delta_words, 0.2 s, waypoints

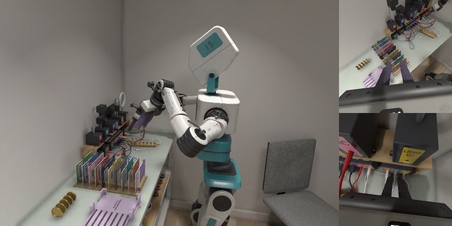R -293 713 1842, -47 88 8, 16 0 99, 16. L -117 398 1088, -43 82 38, 67 0 75, 30. Base. Camera 767, 2 29 96, 100 -5 0

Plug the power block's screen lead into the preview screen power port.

R right 30 up 25 near 1 ccw 1 open 8 L right 0 B500500500
